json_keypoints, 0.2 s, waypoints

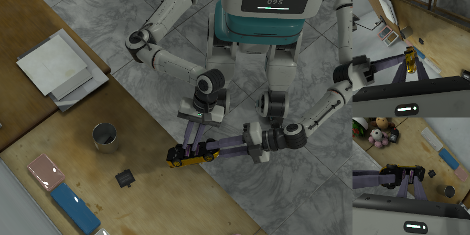R 581 -249 240, 37 -19 -91, -16 -98 14, 18. L 593 -178 235, 6 -92 -39, 39 38 -83, 28. Camera 1215 -263 1732, -44 -2 -90, -5 100 0
{"right": {"points": [536.6, -225.8, 349.3, 583.9, -230.3, 237.5, 577.9, -267.4, 242.9]}, "left": {"points": [586.3, -67.7, 281.9, 602.8, -168.5, 214.7, 584.0, -186.9, 254.5]}}

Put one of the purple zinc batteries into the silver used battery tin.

{"right": {"points": [540.3, -228.6, 338.8, 587.5, -233.0, 227.0, 581.5, -270.1, 232.3]}, "left": {"points": [586.2, -67.6, 282.1, 597.2, -174.0, 226.8, 589.3, -181.6, 243.5]}}
